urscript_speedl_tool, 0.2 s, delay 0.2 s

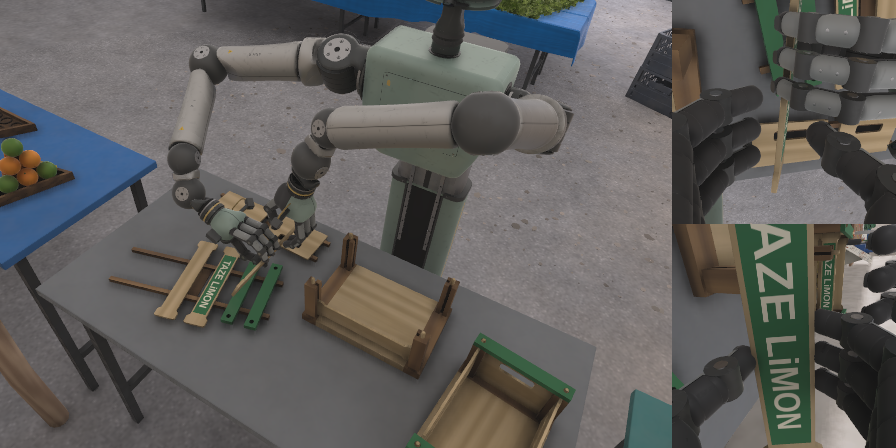R -116 847 766, 80 39 -46, 34 -92 -20, 35, tips 0 -27 144, 23 26 147, 0 26 146, -23 26 147. L -71 783 789, -24 96 13, -84 -27 47, 30, tips 0 24 144, 23 -23 146, 0 -23 146, -23 -23 146. Base. Camera 1827, 4 69 72, 100 -6 0

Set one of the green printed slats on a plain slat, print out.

speedl(in_tool([0.000, 0.000, 0.000, 0.00, 0.00, 0.00]), a=5) # right
rq_move(214) # right
set_thumb([0.000, 0.000, 0.000]) # right
set_index([0.000, 0.000, 0.000]) # right
set_middle([0.000, 0.000, 0.000]) # right
set_ring([0.000, 0.000, 0.000]) # right
speedl(in_tool([-0.009, -0.001, 0.143, 0.00, -0.01, 0.04]), a=5) # left
rq_move(210) # left
set_thumb([0.000, -0.015, 0.000]) # left
set_index([0.000, 0.015, 0.000]) # left
set_middle([0.000, 0.010, 0.000]) # left
set_ring([0.000, 0.010, 0.000]) # left
set_base([0.000, 0.000, 0.00])
